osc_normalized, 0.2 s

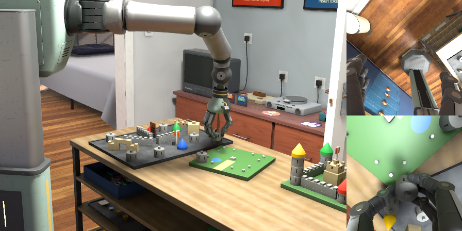R 351 -630 84, -1 4 -100, -39 92 4, 33, tips 0 -22 144, 23 14 144, 0 28 147, -23 16 145. L 499 252 424, 0 0 -100, 0 -100 0, 126, tips 0 76 145, 23 -74 147, 0 -74 147, -23 -74 147. Base. Camera -1348 -641 613, 96 10 -26, 11 -99 1

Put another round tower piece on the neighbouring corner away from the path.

[0.012, -0.147, -0.077, 0.002, 0.008, -0.007, 0.71, 0.000, 0.000, 0.000, 0.000, 0.000, 0.000, 0.000, 0.000, 0.000, 0.000, 0.000, 0.000, 0.000, 0.000, 0.000, 0.000, 0.000, 0.000, -1.00, 0.000, 0.000, 0.000, 0.000, 0.000, 0.000, 0.000, 0.000, 0.000, 0.000, 0.000, 0.000, 0.000, 0.000, 0.000]
